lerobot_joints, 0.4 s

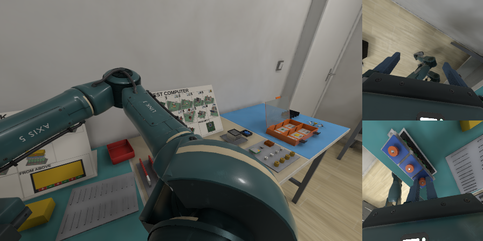R joints 114 35 -106 119 -73 79 61, 364 -104 103, 0 0 -100, 32 -95 -1, 17. L joints 82 135 -65 135 -73 100 -118, 141 469 141, 0 0 -100, 87 -50 0, 110. Torso joints 282. Base. Head -74 26. Camera 54 -89 441, 24 -87 -44, -96 -27 0
{"right_j1.pos": 114.4, "right_j2.pos": 35.3, "right_j3.pos": -106.1, "right_j4.pos": 119.3, "right_j5.pos": -73.0, "right_j6.pos": 79.1, "right_j7.pos": 60.9, "right_grip.pos": 15, "left_j1.pos": 82.5, "left_j2.pos": 135.0, "left_j3.pos": -65.4, "left_j4.pos": 134.6, "left_j5.pos": -72.5, "left_j6.pos": 99.9, "left_j7.pos": -117.8, "left_grip.pos": 100, "t1.pos": 281.7, "forward.pos": 0.0, "left.pos": 0.0, "turn_left.pos": 0.0, "pan.pos": -74.5, "tilt.pos": 25.9}

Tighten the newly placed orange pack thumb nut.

{"right_j1.pos": 119.3, "right_j2.pos": 33.9, "right_j3.pos": -111.4, "right_j4.pos": 119.4, "right_j5.pos": -70.4, "right_j6.pos": 75.0, "right_j7.pos": 115.4, "right_grip.pos": 10, "left_j1.pos": 82.5, "left_j2.pos": 135.0, "left_j3.pos": -65.4, "left_j4.pos": 134.6, "left_j5.pos": -72.5, "left_j6.pos": 99.9, "left_j7.pos": -117.7, "left_grip.pos": 100, "t1.pos": 281.7, "forward.pos": 0.0, "left.pos": -0.1, "turn_left.pos": 0.0, "pan.pos": -74.4, "tilt.pos": 25.9}
